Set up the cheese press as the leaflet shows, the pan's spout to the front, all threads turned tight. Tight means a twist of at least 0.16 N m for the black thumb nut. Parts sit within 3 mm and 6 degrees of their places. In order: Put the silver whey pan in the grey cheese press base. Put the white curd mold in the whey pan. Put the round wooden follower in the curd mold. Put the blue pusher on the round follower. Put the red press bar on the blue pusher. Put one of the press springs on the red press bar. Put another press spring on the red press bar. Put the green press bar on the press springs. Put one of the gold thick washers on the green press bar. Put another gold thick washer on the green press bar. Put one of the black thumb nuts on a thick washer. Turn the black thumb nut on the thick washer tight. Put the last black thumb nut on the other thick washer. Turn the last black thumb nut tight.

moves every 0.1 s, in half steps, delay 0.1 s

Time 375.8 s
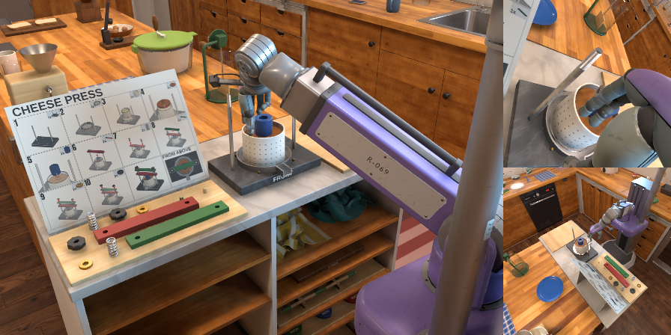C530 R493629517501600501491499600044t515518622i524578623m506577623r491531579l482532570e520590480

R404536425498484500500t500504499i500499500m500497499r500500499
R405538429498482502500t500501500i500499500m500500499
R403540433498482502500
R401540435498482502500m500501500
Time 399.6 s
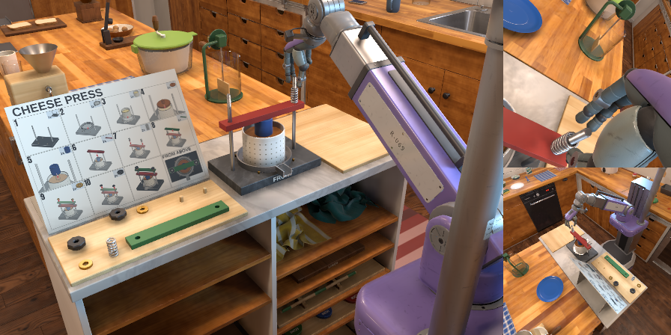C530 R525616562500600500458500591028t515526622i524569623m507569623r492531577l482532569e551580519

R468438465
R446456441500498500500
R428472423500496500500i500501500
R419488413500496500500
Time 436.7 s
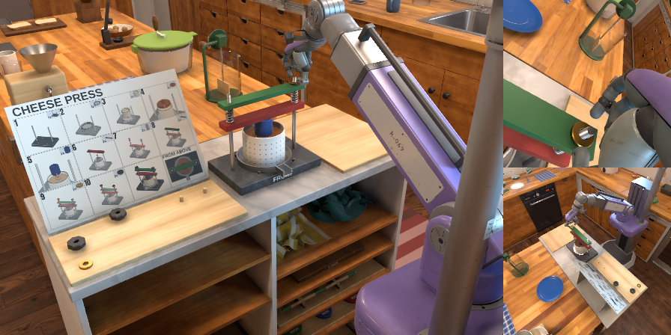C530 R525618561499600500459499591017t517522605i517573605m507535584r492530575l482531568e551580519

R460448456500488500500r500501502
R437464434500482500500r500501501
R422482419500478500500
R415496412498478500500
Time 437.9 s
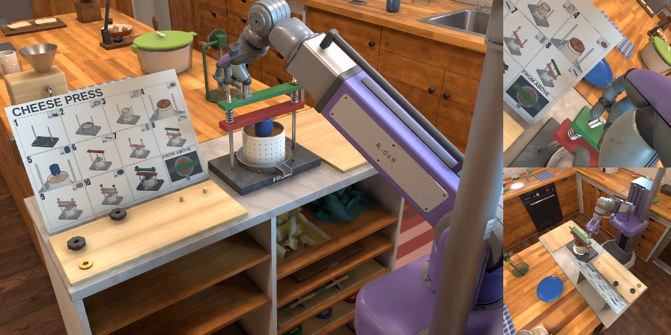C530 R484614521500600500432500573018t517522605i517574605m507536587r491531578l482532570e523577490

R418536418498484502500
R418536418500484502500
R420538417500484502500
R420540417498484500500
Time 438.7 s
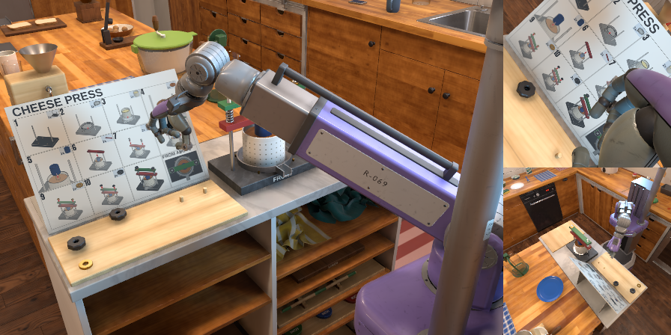C530 R452629488500600500418500557018t517522605i517574605m507536587r491531578l482532570e498589468

R420548421500484502500
R422550421500484502500
R422552421500486500500
R422554423498486500500
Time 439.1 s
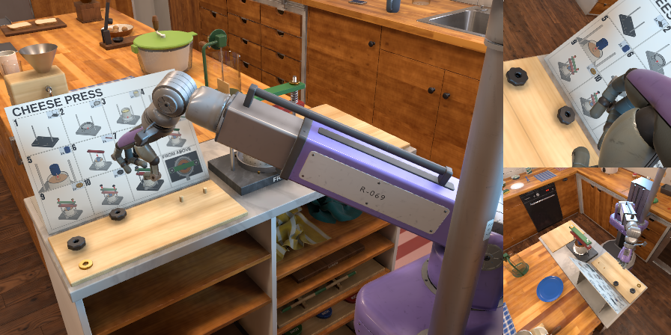C530 R436638473500600500413500549018t517522605i517574605m507536587r491531578l482532570e485596457

R424560425498486502500
R427564427498486502500
R433568432500488502500
R440572440500488500500
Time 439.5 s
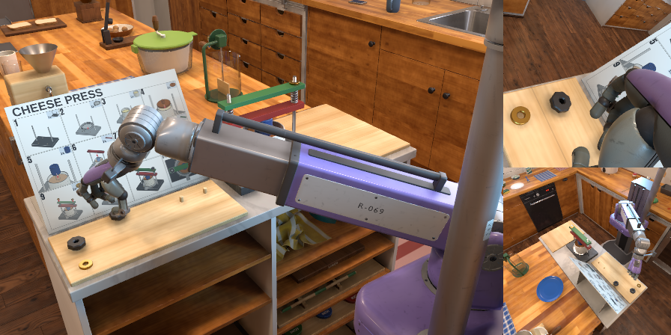C530 R421650458500600500409500540018t517522605i517574605m507536587r491531578l482532570e472606447

R456570456498492502500
R474560476498494502500
R491540491
R500518498
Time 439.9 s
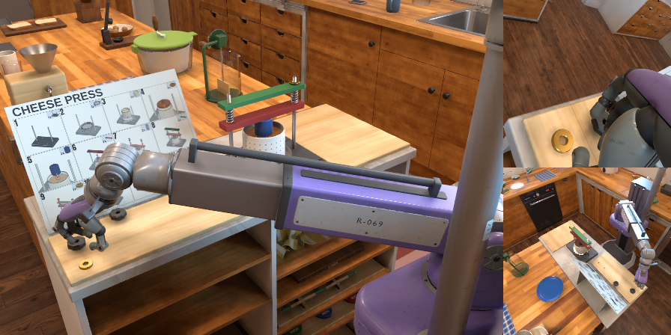C530 R411663449500600500406500535018t517522605i517574605m507536587r491531578l482532570e463617441

hold
hold
hold
hold
R502516500
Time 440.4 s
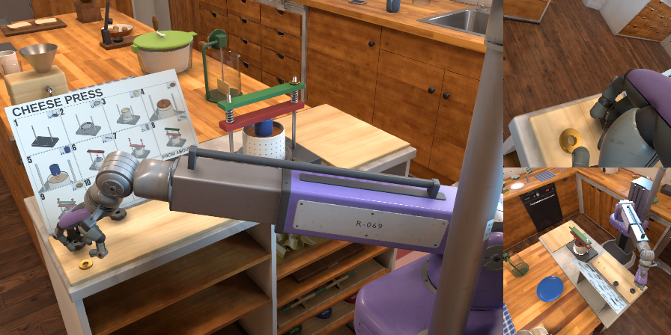C530 R411666448500600500406500534018t517522605i517574605m507536587r491531578l482532570e463619441

R500534500
R500540500
R502530502
R504516502
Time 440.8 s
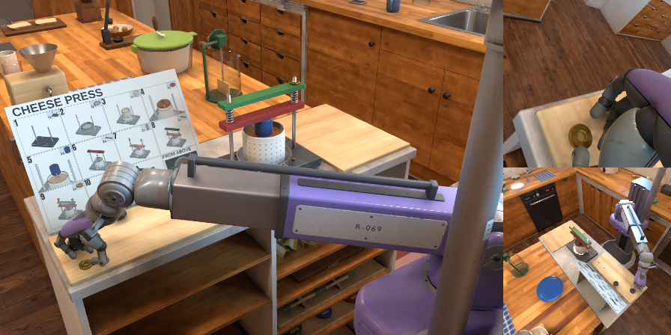C530 R410672448500600500406500534018t517522605i517574605m507536587r491531578l482532570e463623441

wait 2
Rt500502499i500498500
Rt500505500i500495500
hold
Rt501504500i501495500
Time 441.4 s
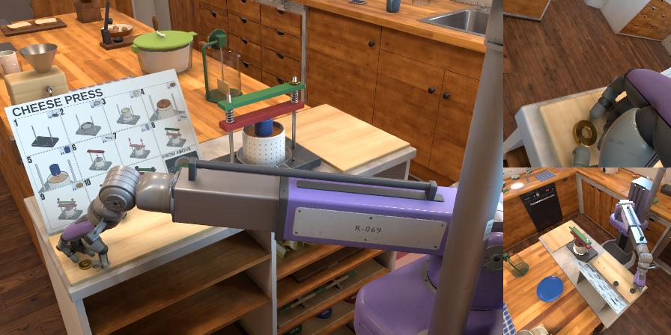C530 R411673449500600500406500534015t517524604i517572605m507536587r491531578l482532570e463625441

Ri501495499
Ri501495499
Rt500502500i501495499
Ri499500500
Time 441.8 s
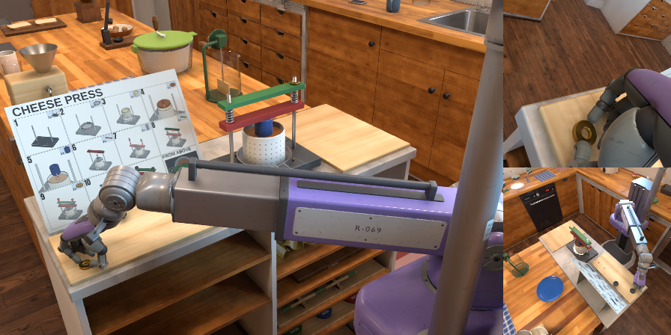C530 R411673449500600500406500534008t518528604i518566605m507536587r491531578l482532570e463625441

Rt500501499i500499499m500500499r500500499l501500500
Rt500503498i500497498m500498496r500499496l501499496
Rl502499496
Rt500504499i501495499m500498496r500499496l502499496
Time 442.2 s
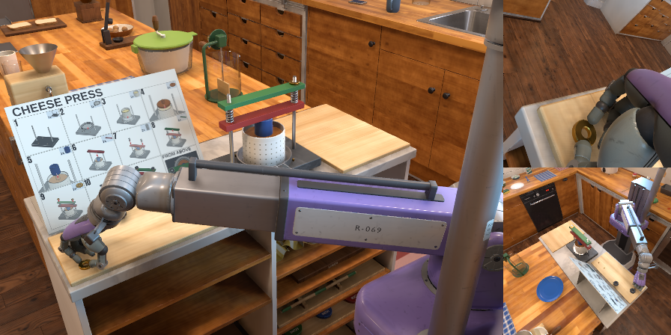C530 R411673448500600500406500534007t518528604i518564604m507536585r491531577l482532569e463625441

Rt500504498m500498496r500499496l502500496
Rm500498496r500499496l501499496
Rm500499496r500499496l501499496
R500500500m500499496r500499496l500500497
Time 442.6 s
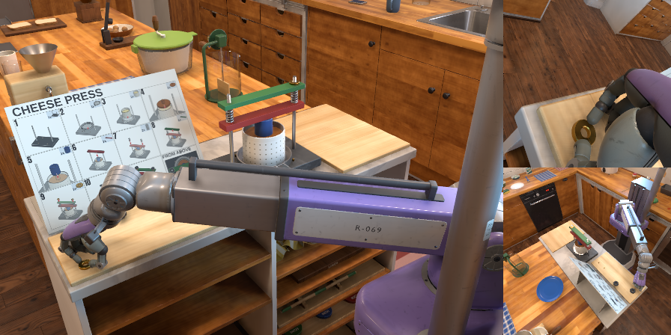C530 R411673449500600500406500534005t518529605i518564605m507533580r492530573l484531563e463625441

Rm500499496r500499496
Rm500499496r500499496l500500498
R502498500
R502494500m500500498r500500497l500500499
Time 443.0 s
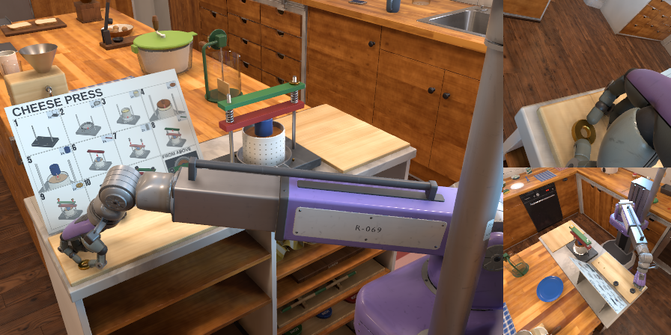C530 R410673448500600500406500534004t518529605i518564605m507532575r492529569l483531560e463625441

R502492500
R502490502m500501498r500500497
R502490502
R502488502
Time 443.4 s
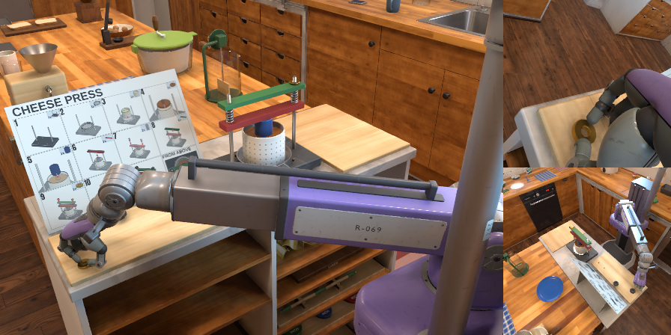C530 R411672448500600500406500534004t518530604i518565605m507532573r492528567l483531558e463625441

R504482500
R504468502
R513450513500502500500
R527432532500506500500
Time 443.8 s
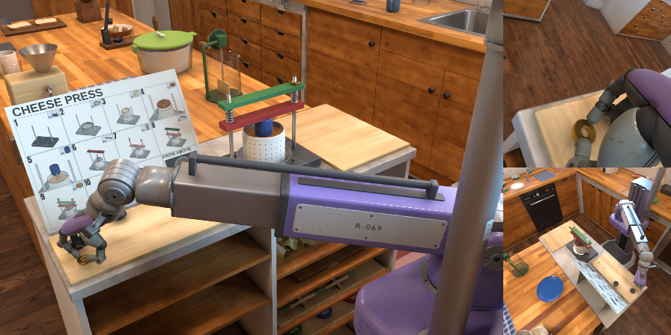C530 R411669449500600500406500534004t518530604i518565605m507533572r492528566l483531558e464622441

R543420550500508500500
R555418565500510500500
R564420574500510498500
R568424578500512498500
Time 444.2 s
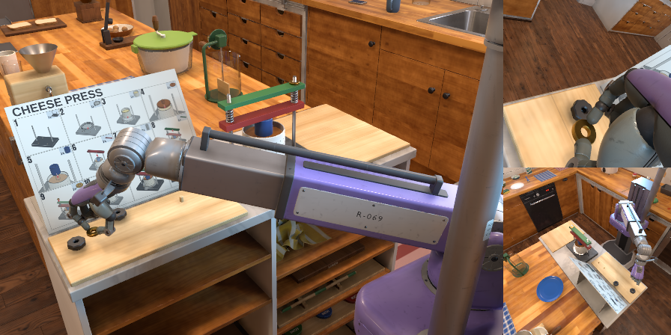C530 R418655457500600500408500539004t518530604i518565605m507533572r492528566l483531558e470610447

R570428580500512500500t499502499i501494497r500501498
R570430582502512500500
R570432584502512500500
R570434584500512498500
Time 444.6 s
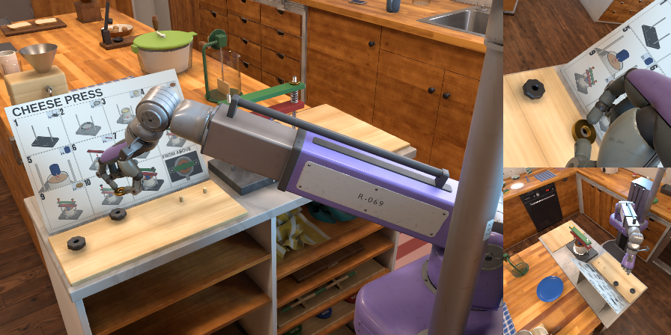C530 R431641472500600499411500546004t518530605i518564605m507533572r492529565l483531558e481599458

R573436585500514500500
R575438585500514500500
R575440585502512500500
R575442585502512498500
